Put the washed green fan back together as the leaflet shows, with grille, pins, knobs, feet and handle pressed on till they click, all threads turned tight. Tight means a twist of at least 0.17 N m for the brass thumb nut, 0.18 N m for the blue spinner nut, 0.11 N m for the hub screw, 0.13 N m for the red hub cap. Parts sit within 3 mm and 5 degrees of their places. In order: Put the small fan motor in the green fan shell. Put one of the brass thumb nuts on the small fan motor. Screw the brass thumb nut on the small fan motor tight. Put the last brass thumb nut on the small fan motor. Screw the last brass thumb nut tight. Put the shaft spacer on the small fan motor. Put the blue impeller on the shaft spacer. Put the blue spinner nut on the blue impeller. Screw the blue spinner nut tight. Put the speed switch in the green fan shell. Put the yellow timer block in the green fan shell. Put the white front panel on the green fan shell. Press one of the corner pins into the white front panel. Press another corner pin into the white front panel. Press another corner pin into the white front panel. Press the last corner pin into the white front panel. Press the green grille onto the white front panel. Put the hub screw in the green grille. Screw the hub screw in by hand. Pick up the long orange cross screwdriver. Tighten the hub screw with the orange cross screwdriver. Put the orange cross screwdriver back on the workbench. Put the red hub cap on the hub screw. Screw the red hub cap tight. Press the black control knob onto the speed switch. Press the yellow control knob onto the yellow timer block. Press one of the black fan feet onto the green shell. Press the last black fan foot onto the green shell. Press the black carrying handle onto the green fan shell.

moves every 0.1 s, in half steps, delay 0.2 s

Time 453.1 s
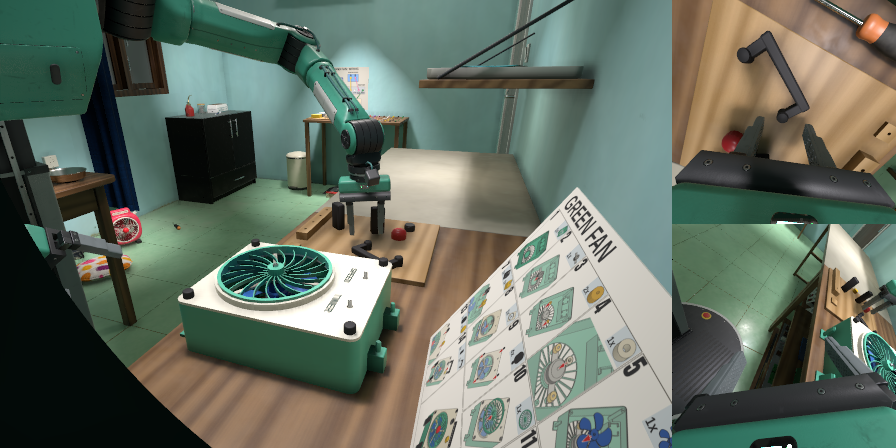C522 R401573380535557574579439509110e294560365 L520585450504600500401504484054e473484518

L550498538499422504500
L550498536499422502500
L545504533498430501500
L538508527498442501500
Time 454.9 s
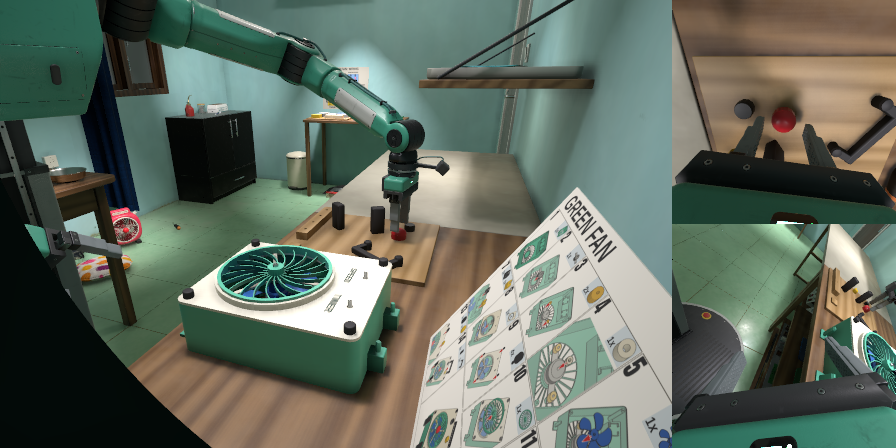C522 R401573380535557574579439509110e294560365 L537587463500600499450499413054e471493516

Le482544499
Le480546497
Le479548494
Le480550490
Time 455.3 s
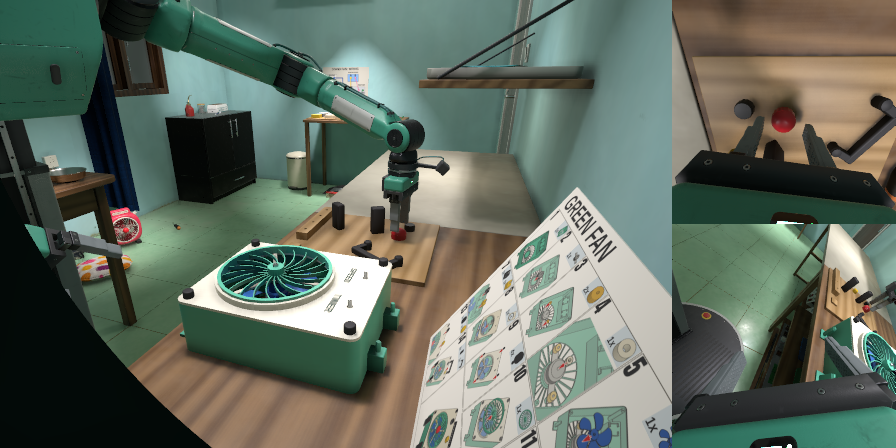C522 R401573380535557574579439509110e294559365 L537587462500600499450499413054e467502516

Le478552488
L498498499e475554485
Le474558481
Le474560474
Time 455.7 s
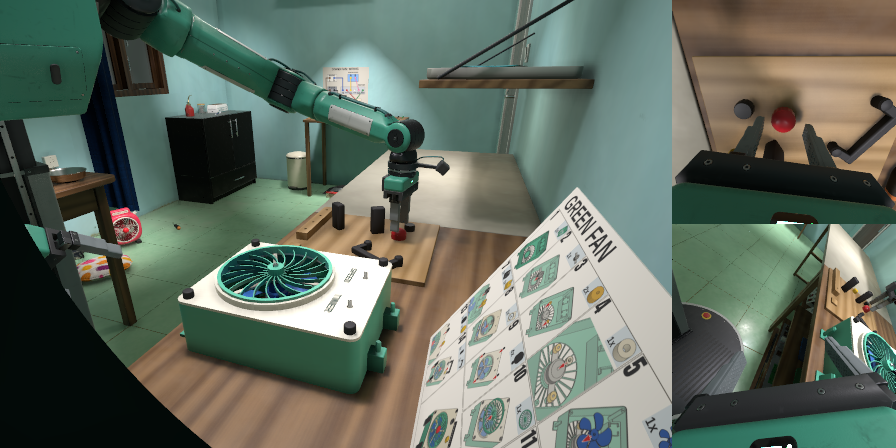C522 R401573380535557574579439509110e294559365 L537587462500600499450499413054e462513514

L498498499e475558471
Le474560464
Le474560458
Le476558452
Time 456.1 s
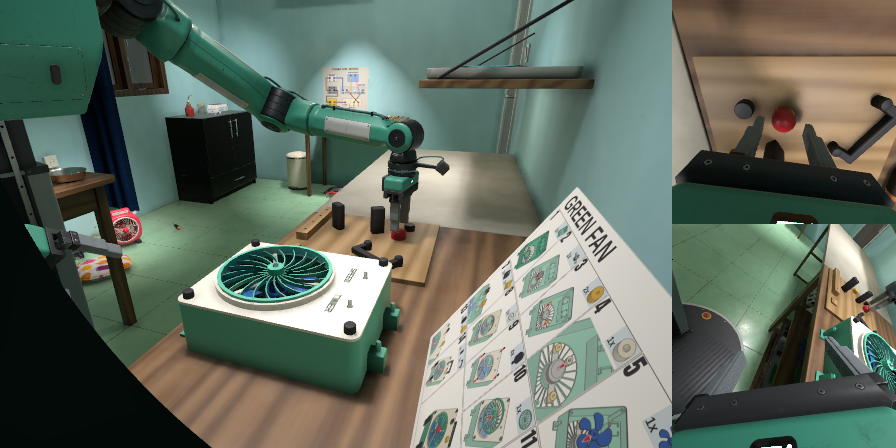C522 R401573380535557574579439509110e294560365 L537587462500600499450499413054e456525509

L496498501502498499500e480544459
Le492522477
hold
hold
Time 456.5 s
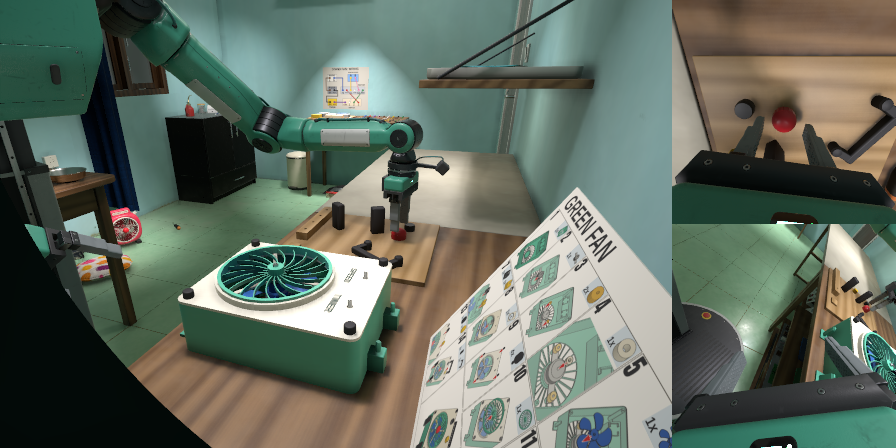C522 R401573380535557574579439509110e294559365 L537587463500600500451500413054e452534501

L501510498
L501524496
L499528498
L498522499
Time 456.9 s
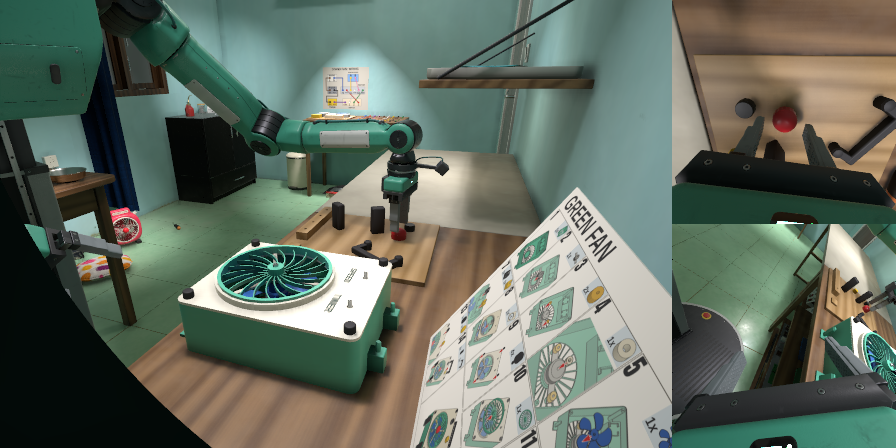C522 R401573380535557574579439509110e294559365 L537589462500600500451500413054e452535500

L498514499
hold
hold
L496496499500500500460
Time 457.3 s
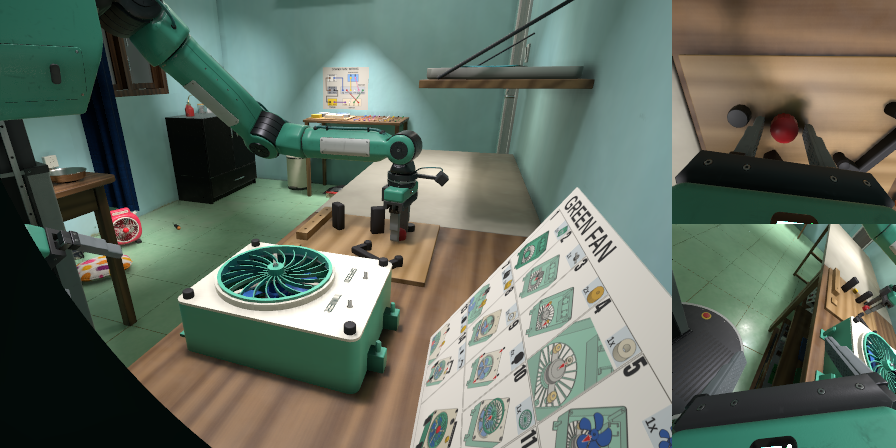C522 R401573380535557574579439509110e294559365 L537594462500600500451500413054e452536499

L496496499500500500460
L498498499500500500460
L498498499500500500490
L498496499500500500490
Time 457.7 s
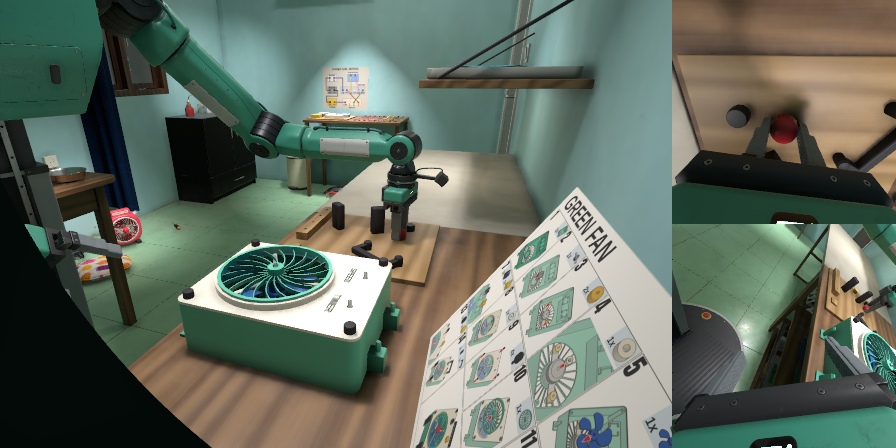C522 R401573380535557574579439509110e294559365 L537593462500600500451500413036e452536499

L498496499500500500490
hold
L498498501
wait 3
L494480492500498500500
L491462481500492500500
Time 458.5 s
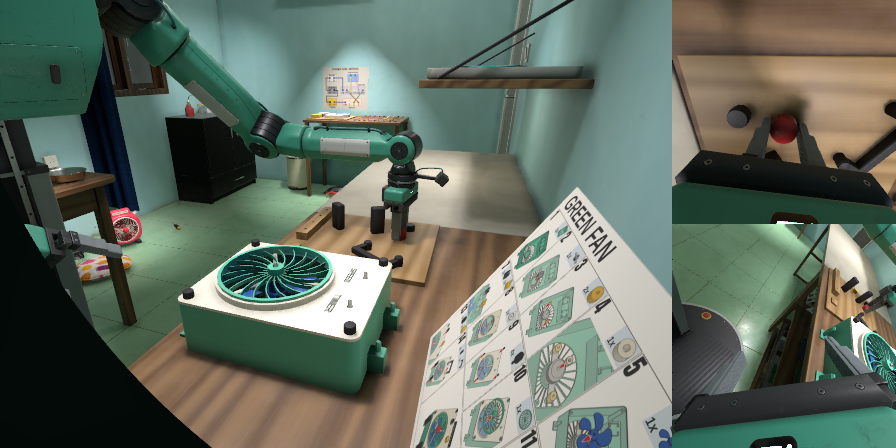C522 R401573380535557574579439509110e294559365 L537593462500600500451500413036e452536499

L482448458500476500500
L473442437500460500500
L460444423500450500500
L451452419500448500500
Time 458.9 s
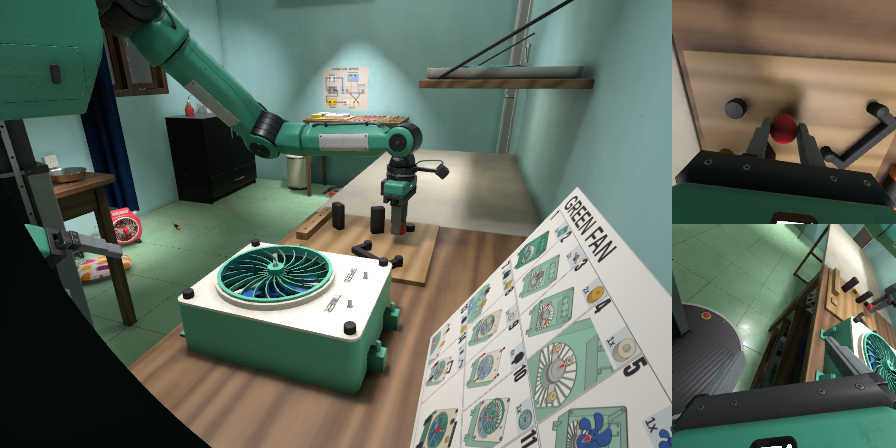C522 R401573380535557574579439509110e294559365 L535586456500600500462500407036e452537497

L439464418499448502500
L434472420499448502500
L430476419500448500500e476534452
L430478419500450500500e489516472
